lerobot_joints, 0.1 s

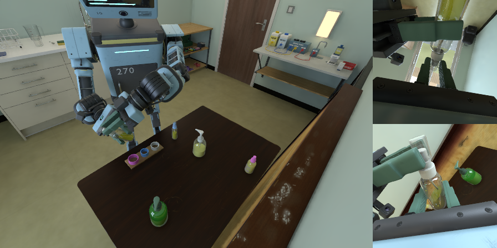R joints 46 6 -13 109 -153 57 39, 624 -103 1104, 85 49 -19, 22 -67 -71, 33. L joints 95 -10 -37 42 78 -72 -38, 632 -148 1161, 11 -83 -55, 97 20 -10, 19. Torso joints 479. Base. Camera 1103 -60 1545, -71 28 -65, 34 94 4
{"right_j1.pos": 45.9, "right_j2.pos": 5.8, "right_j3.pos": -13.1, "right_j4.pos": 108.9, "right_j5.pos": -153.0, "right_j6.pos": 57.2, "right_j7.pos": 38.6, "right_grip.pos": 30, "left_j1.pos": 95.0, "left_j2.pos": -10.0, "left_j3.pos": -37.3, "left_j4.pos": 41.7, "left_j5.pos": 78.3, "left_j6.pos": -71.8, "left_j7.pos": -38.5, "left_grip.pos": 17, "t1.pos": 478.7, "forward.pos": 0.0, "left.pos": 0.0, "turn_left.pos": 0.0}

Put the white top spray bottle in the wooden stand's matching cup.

{"right_j1.pos": 45.8, "right_j2.pos": 5.9, "right_j3.pos": -13.1, "right_j4.pos": 108.9, "right_j5.pos": -153.0, "right_j6.pos": 57.2, "right_j7.pos": 38.6, "right_grip.pos": 23, "left_j1.pos": 98.0, "left_j2.pos": -11.5, "left_j3.pos": -38.6, "left_j4.pos": 37.6, "left_j5.pos": 77.4, "left_j6.pos": -74.2, "left_j7.pos": -38.0, "left_grip.pos": 14, "t1.pos": 478.7, "forward.pos": 0.0, "left.pos": -0.1, "turn_left.pos": 0.0}
